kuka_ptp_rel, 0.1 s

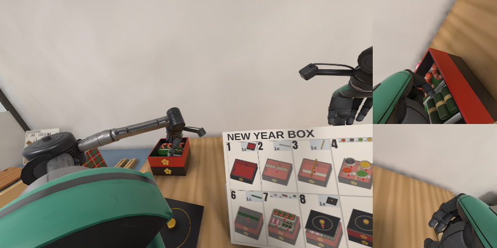R joints 120 -5 -93 49 81 -65 41, 656 135 238, 7 2 -100, 95 31 8, 18, tips 15 30 124, 20 63 125, 3 63 126, -13 63 122, -28 66 110. L joints 90 113 -77 127 56 -94 54, 312 557 110, -37 21 -91, -64 -76 9, 33, tips 14 -14 125, 14 -80 125, 6 -45 63, -10 -42 56, -22 -42 51. Torso joints 187. Base. Head 57 17. Camera 140 79 448, 45 80 -39, 83 -54 -16

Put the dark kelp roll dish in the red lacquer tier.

R: PTP_REL {A1 0.07, A2 0.10, A3 -0.01, A4 0.25, A5 -0.03, A6 -0.03, A7 0.15}
R: GRIP(18.0)
L: PTP_REL {A1 0.02, A2 0.13, A3 0.01, A4 0.09, A5 0.02, A6 0.04, A7 -0.02}
L: GRIP(34.5)
L: SET_thumb({thumb_x -0.2, thumb_y 1.6, thumb_z 0.1})
L: SET_index({index_x -0.1, index_y -1.1, index_z 0.0})
